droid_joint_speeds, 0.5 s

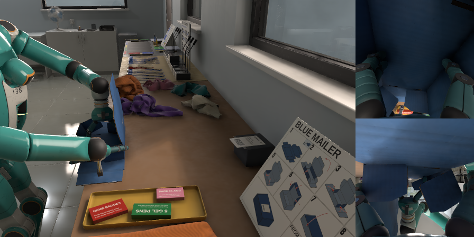R joints 45 53 -59 80 -49 54 -11, 422 -124 30, -9 85 -53, -99 -15 -8, 126, tips 0 -102 125, 12 102 129, -12 102 129. L joints 59 27 -60 89 -121 82 77, 430 10 19, 2 -17 -98, 98 20 -1, 117, tips 0 68 145, 12 -67 146, -12 -66 147. Torso joints 482. Base. Camera 584 -1135 576, 13 92 -38, 99 -14 0

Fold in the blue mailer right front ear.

[-0.11, 0.04, 0.03, 0.18, -0.01, -0.27, 0.09, 0.00, 0.000, 0.000, 0.000, 0.000, 0.000, 0.000, 0.000, 0.000, 0.000, 0.00, 0.00, 0.00, 0.01, 0.00, 0.00, 0.00, 0.19, 0.000, 0.000, 0.000, 0.000, 0.002, 0.001, 0.000, 0.000, 0.000, 0.000, 0.000, 0.000, 0.000]
